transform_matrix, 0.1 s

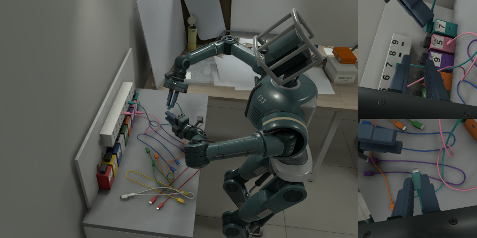R 510 -140 156, 19 54 -82, 94 -33 0, 12. L 508 -60 150, 76 -65 1, 0 -2 -100, 22. Base. Camera 313 1136 1175, 9 -75 -65, -99 -13 2
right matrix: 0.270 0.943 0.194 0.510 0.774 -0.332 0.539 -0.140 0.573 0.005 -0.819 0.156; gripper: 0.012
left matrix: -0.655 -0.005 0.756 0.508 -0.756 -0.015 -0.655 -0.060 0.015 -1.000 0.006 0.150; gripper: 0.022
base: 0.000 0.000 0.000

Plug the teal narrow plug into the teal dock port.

right matrix: 0.323 0.918 0.231 0.517 0.753 -0.397 0.524 -0.168 0.573 0.005 -0.819 0.153; gripper: 0.000
left matrix: -0.634 -0.030 0.773 0.514 -0.772 -0.033 -0.634 -0.026 0.045 -0.999 -0.002 0.168
